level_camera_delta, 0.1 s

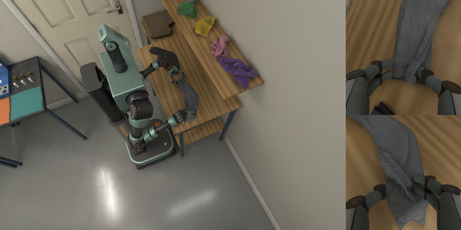R 35 1315 670, 27 79 55, 95 -13 -28, 39, tips 0 -29 146, 12 27 147, -12 28 147. L -21 1313 956, 55 82 -16, -72 37 -59, 39, tips 0 29 145, 12 -27 147, -12 -28 146. Base. Camera 2148, -6 90 44, 100 6 0

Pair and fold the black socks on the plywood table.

R501478500500500500501t500500500i500500500m500500500 L501478500500500500501t500500500i500500500m500500500 B500500500
